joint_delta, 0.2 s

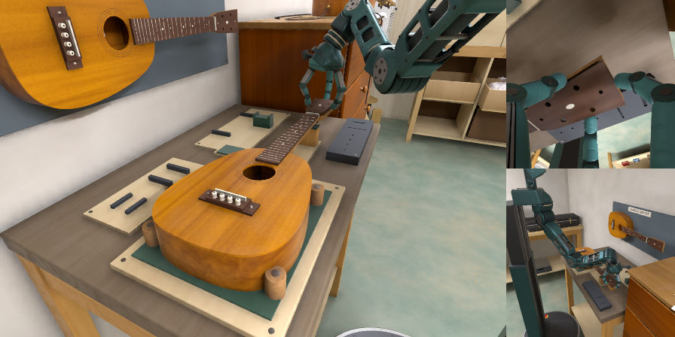R joints 39 37 83 44 -111 113, 499 -244 90, 0 1 -100, -66 -75 -1, 68, tips 0 -42 152, 36 21 152, -38 22 152. Torso joints 707. Base. Camera 37 494 343, 63 -60 -50, -70 -71 -2

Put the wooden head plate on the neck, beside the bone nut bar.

R500499497498503498485t500503499i498500500m504496499 B500500500
